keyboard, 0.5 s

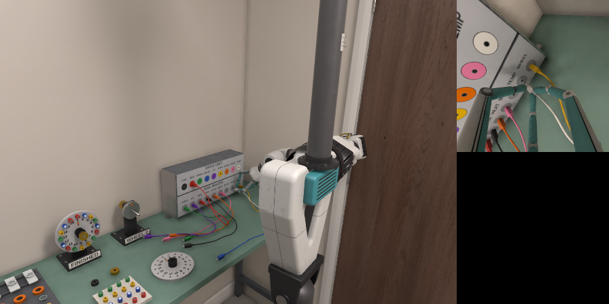R 73 662 1471, -50 73 46, 54 68 -49, 12, tips 0 -22 199, 8 4 199, -6 3 199. Base. Camera 716, 1 29 96, 100 -2 0

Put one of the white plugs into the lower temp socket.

> a5 r1 w5 z11
